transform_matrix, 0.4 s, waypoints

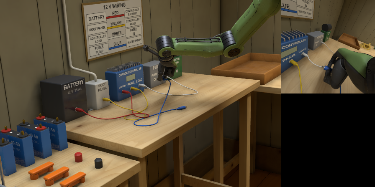R 392 -561 88, 17 -26 -95, -73 -68 5, 1, tips 18 35 106, 19 56 108, 6 45 62, -10 43 55. Base. Camera 1031 1098 530, -30 -92 -27, -95 32 -6
matrix: 0.656 -0.734 0.172 0.392 -0.690 -0.677 -0.257 -0.561 0.305 0.050 -0.951 0.088; gripper: 0.001; thumb: 0.018 0.035 0.106; index: 0.019 0.056 0.108; middle: 0.006 0.045 0.062; ring: -0.010 0.043 0.055
base: 0.000 0.000 0.000

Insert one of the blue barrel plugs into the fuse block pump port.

matrix: 0.652 -0.739 0.169 0.393 -0.695 -0.672 -0.257 -0.560 0.304 0.050 -0.951 0.089; gripper: 0.000; thumb: 0.020 0.047 0.100; index: 0.021 0.045 0.101; middle: 0.006 0.046 0.062; ring: -0.010 0.042 0.056
base: 0.000 0.000 -0.207
